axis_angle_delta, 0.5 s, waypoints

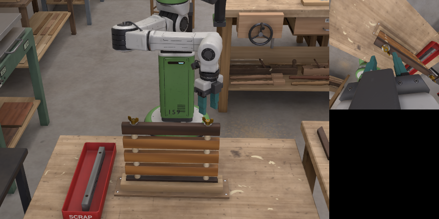R 821 145 1115, 1 0 -100, 69 -72 0, 47. Base. Camera 2205 87 1967, -85 -6 -53, -6 100 -2

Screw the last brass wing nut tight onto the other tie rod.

position: -7.4 0.0 1.2; rotation: -0.49 0.87 0.08 0.2
base: 0.0 0.0 0.0
